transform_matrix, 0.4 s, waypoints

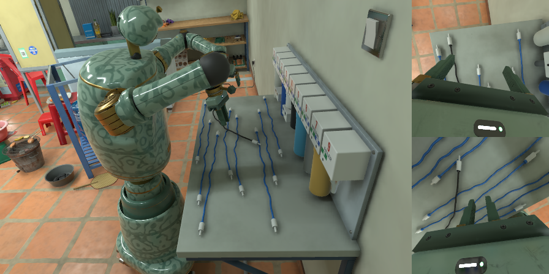R 404 40 132, 23 -10 -97, -37 -93 1, 24. L 422 405 156, 17 47 -87, 93 -37 -1, 110. Base. Camera 437 -918 664, -11 84 -53, 99 6 -11
right matrix: 0.901 -0.368 0.232 0.404 -0.353 -0.930 -0.103 0.040 0.253 0.011 -0.967 0.132; gripper: 0.024
left matrix: 0.324 0.930 0.172 0.422 0.806 -0.367 0.465 0.405 0.496 -0.012 -0.868 0.156; gripper: 0.110
base: 0.000 0.000 0.000

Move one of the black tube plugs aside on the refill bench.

right matrix: 0.631 -0.685 0.364 0.523 -0.592 -0.729 -0.345 0.053 0.501 0.002 -0.865 0.053
left matrix: 0.324 0.930 0.172 0.422 0.806 -0.367 0.465 0.405 0.495 -0.013 -0.869 0.157
